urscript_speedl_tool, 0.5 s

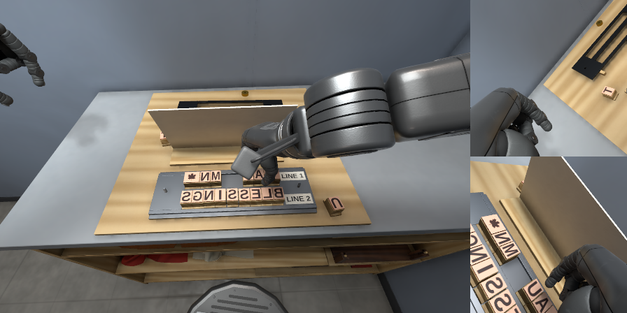R 40 320 224, 0 100 -3, -49 3 87, 25, tips 15 19 125, 15 75 126, 6 43 74, -10 40 64, -22 39 59. L -354 164 285, 0 100 0, -29 0 -96, 25, tips 15 -19 124, 15 -75 125, 6 -43 74, -9 -40 65, -21 -39 60. Base. Head 7 42. Camera 1272, -1 77 63, 100 2 0

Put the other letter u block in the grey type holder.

speedl(in_tool([-0.019, -0.089, -0.049, -0.01, -0.01, -1.36]), a=5) # right
rq_move(189) # right
set_thumb([0.000, 0.000, 0.000]) # right
set_index([0.000, 0.000, 0.000]) # right
set_middle([0.000, 0.000, 0.000]) # right
set_ring([0.000, 0.000, 0.000]) # right
set_little([0.000, 0.000, 0.000]) # right
speedl(in_tool([0.000, 0.000, 0.000, 0.00, 0.00, 0.00]), a=5) # left
rq_move(189) # left
set_thumb([0.000, 0.000, 0.000]) # left
set_index([0.000, 0.000, 0.000]) # left
set_middle([0.000, 0.000, 0.000]) # left
set_ring([0.000, 0.000, 0.000]) # left
set_little([0.000, 0.000, 0.000]) # left
set_base([0.000, 0.000, 0.000])
set_head([0.00, 0.00])
